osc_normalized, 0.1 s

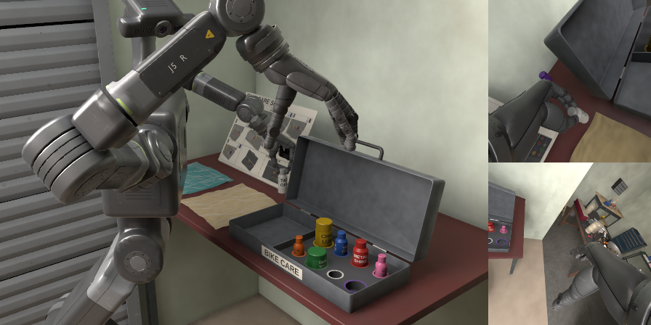R 315 -446 488, 0 0 -100, 100 0 0, 96, tips 15 -12 123, 21 106 124, 4 106 125, -13 107 122, -28 104 102. L 355 393 123, -1 -15 -99, -100 5 0, 13, tips 16 -29 125, 24 -58 126, 7 -57 126, -10 -42 57, -22 -41 52. Base. Camera 206 -1221 736, 1 94 -34, 100 -2 -2

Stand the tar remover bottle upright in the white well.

[-0.002, -0.002, 0.000, 0.000, 0.000, 0.000, -1.00, 0.000, 0.000, 0.000, 0.000, 0.000, 0.000, 0.000, 0.000, 0.000, 0.000, 0.000, 0.000, 0.000, 0.000, 0.000, -0.099, -0.043, 0.089, -0.019, 0.015, -0.105, 1.00, 0.000, -0.006, 0.000, 0.000, 0.000, 0.000, -0.003, 0.006, 0.000, 0.000, 0.000, 0.000, 0.000, 0.000, 0.000, 0.000, 0.000, 0.000]
